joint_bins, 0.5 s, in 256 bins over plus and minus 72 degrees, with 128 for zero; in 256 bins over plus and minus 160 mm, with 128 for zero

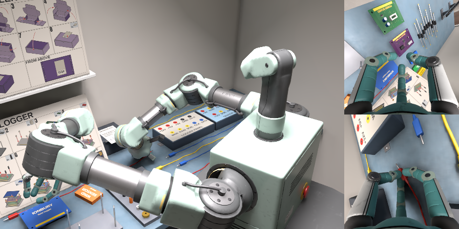R joints 90 14 -120 80 108 -115 3, 583 -222 16, 19 -64 -74, -21 71 -67, 6, tips 0 -9 142, 12 3 144, -11 4 143. L joints 108 27 -117 93 122 -127 2, 570 298 173, 17 64 -75, 18 73 66, 26, tips 0 21 147, 18 -10 147, -18 -10 147. Torso joints 368. Base. Camera -239 766 910, 51 -71 -49, -81 -58 0

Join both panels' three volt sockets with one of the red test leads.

145 129 128 137 145 120 130 1 128 127 129 126 128 127 128 128 128 128 128 128 128 128 128 128 47 128 128 128 128 128 128 128 128 128 128 128 128 128
